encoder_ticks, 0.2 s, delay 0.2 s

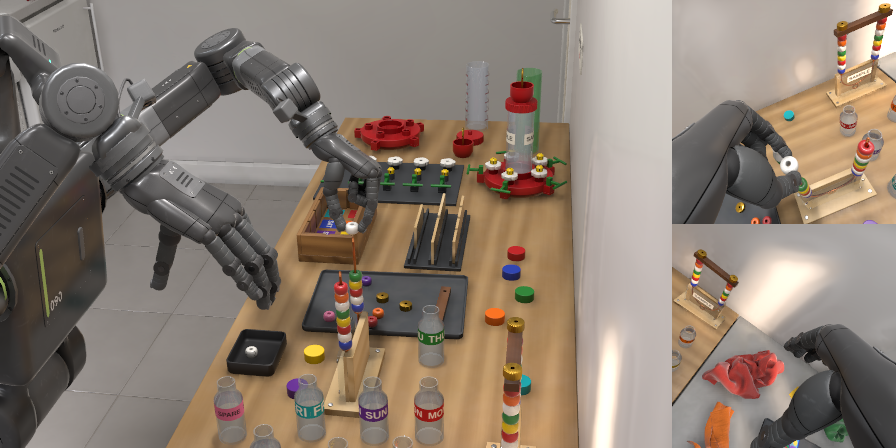R joints 134 58 -78 98 -87 103 -140, 436 -303 432, 0 0 -100, 100 0 0, 96, tips 15 -12 123, 21 106 124, 4 106 125, -13 107 122, -28 104 102. L joints 128 57 -105 116 87 -60 69, 487 164 263, 0 -34 -94, -100 1 0, 8, tips 15 -30 124, 16 -60 125, 7 -45 62, -10 -42 56, -22 -42 51. Torso joints 233. Base. Camera 745 -1081 914, -20 87 -46, 98 20 -5
3569,2712,1165,3166,1053,3222,457,96,15,-12,123,21,106,124,4,106,125,-13,107,122,-28,104,102,3510,2700,856,3366,3041,1364,2834,8,15,-30,124,16,-60,125,7,-45,62,-10,-42,56,-22,-42,51,233,0,0,2048

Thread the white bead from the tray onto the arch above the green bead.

3569,2712,1165,3166,1053,3222,457,96,15,-12,123,21,106,124,4,106,125,-13,107,122,-28,104,102,3489,2704,848,3380,3011,1381,2850,0,16,-40,121,18,-49,121,7,-45,62,-11,-42,56,-22,-42,51,233,0,0,2048
